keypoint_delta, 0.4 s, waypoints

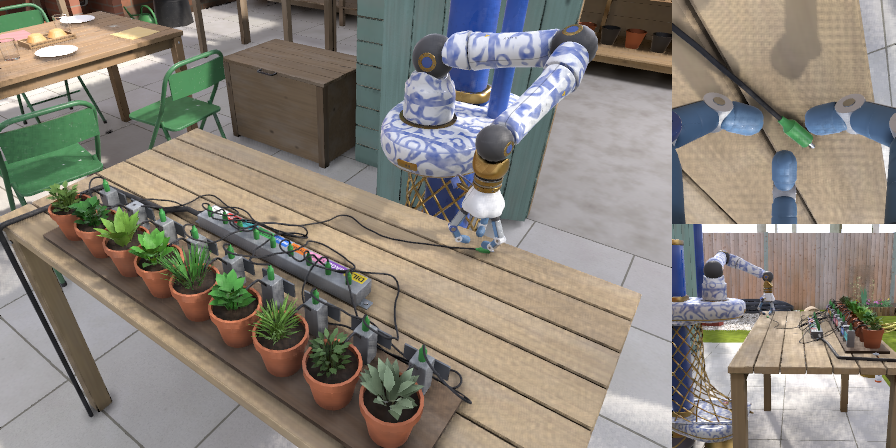R 316 711 913, 1 100 0, 100 -1 3, 32, tips 0 -24 133, 21 12 133, -21 12 133. Base. Camera 736, -1 58 81, 100 1 0

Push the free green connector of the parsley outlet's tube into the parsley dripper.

R496524490498501489504501509t500499500i500500500m499500499 B500500500
